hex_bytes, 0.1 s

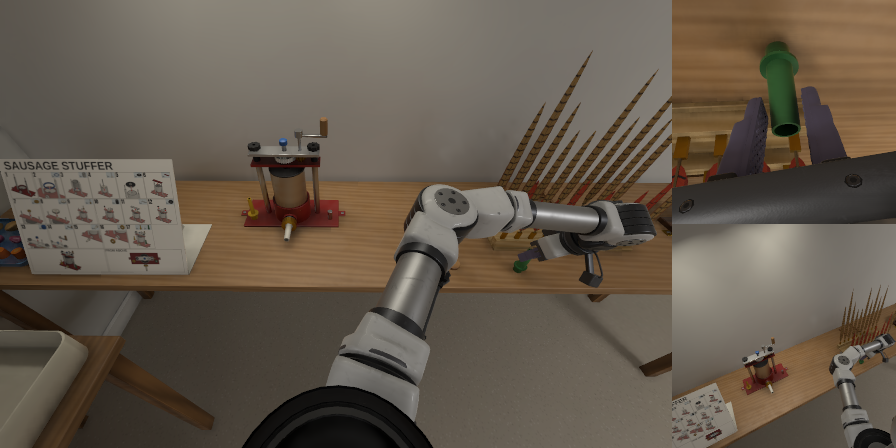R 496 550 440, -11 91 41, -97 0 -25, 27. Base. Camera 618, 0 70 71, 100 0 0

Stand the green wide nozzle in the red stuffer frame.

800800800800800800FFF800800800
